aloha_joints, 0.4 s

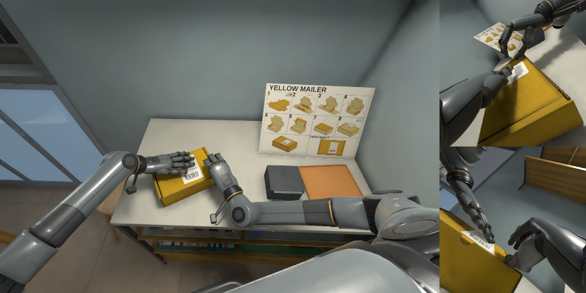R joints 17 49 -72 94 -80 -59 132, 519 -103 93, 80 13 -58, 57 11 81, 21, tips 17 30 123, 25 67 124, 6 67 125, -14 67 121. L joints 31 35 -45 87 81 -49 -49, 555 42 42, 5 -20 -98, -23 95 -20, 25, tips 58 -103 74, 33 -140 100, 6 -150 104, -22 -144 97. Torso joints 793. Base. Head -17 50. Camera 122 -22 693, 61 -19 -77, -29 -96 0
[0.533, 0.611, -0.786, 1.526, 1.410, -0.848, -0.848, 0.26, 0.058, -0.103, 0.074, 0.033, -0.140, 0.100, 0.006, -0.150, 0.104, -0.022, -0.144, 0.097, 0.304, 0.851, -1.261, 1.635, -1.395, -1.022, 2.303, 0.21, 0.017, 0.030, 0.123, 0.025, 0.067, 0.124, 0.006, 0.067, 0.125, -0.014, 0.067, 0.121, 0.793, 0.000, 0.000, 0.000, -0.295, 0.874]

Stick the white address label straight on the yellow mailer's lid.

[0.476, 0.639, -0.815, 1.624, 1.336, -0.827, -0.775, 0.27, 0.058, -0.103, 0.074, 0.033, -0.144, 0.095, 0.006, -0.150, 0.105, -0.022, -0.144, 0.097, 0.306, 0.842, -1.265, 1.616, -1.398, -1.019, 2.310, 0.27, 0.017, 0.024, 0.124, 0.025, 0.067, 0.124, 0.006, 0.067, 0.125, -0.014, 0.067, 0.121, 0.792, 0.000, 0.000, -0.001, -0.294, 0.873]
